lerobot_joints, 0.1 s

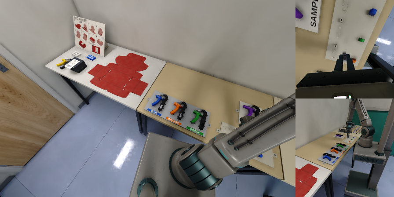R joints 40 30 -9 126 11 24 22, 333 -295 897, 1 -1 -100, -98 -18 0, 11. Torso joints 564. Base. Camera -10 171 1562, 53 16 -84, 29 -96 0
{"j1.pos": 39.6, "j2.pos": 30.4, "j3.pos": -8.9, "j4.pos": 125.9, "j5.pos": 11.1, "j6.pos": 23.8, "j7.pos": 22.1, "grip.pos": 10, "t1.pos": 564.0, "forward.pos": 0.0, "left.pos": 0.0, "turn_left.pos": 0.0}

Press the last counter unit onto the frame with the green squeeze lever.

{"j1.pos": 36.9, "j2.pos": 26.8, "j3.pos": -4.3, "j4.pos": 132.7, "j5.pos": 4.9, "j6.pos": 20.7, "j7.pos": 12.6, "grip.pos": 0, "t1.pos": 563.8, "forward.pos": 0.0, "left.pos": 0.0, "turn_left.pos": 0.0}
